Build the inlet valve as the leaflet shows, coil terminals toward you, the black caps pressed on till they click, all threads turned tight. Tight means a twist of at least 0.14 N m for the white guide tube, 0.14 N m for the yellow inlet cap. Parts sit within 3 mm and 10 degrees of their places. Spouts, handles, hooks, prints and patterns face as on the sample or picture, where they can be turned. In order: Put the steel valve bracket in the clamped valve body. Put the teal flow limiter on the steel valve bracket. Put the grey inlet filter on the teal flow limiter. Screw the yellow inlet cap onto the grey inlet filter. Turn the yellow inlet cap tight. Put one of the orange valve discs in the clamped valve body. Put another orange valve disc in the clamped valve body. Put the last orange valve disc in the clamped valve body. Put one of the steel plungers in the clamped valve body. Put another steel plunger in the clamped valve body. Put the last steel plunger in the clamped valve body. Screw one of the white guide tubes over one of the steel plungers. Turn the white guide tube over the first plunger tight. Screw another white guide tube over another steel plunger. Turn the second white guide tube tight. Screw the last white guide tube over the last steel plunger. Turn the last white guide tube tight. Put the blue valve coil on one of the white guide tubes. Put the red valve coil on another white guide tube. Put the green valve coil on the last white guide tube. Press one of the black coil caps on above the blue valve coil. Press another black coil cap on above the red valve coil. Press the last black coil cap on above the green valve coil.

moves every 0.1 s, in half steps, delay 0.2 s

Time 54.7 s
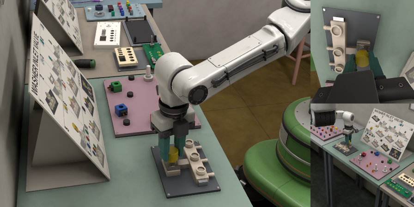C533 R515675464500600500404500471031e588588491

R500496500500614500500
R500496500500614500500e500494498
R500496500500616500500
R500496500500616500500e498490496
R500496500500614500500
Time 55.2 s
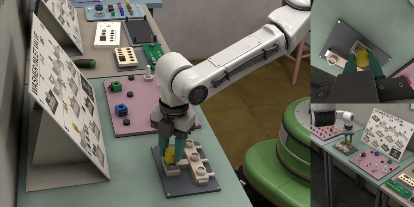C533 R515675464500600500426500568031e588586490

R500496500500614500500
R500496500500616500500e498490496
R500496500500616500500
R500496500500614500500
R500496500500614500500
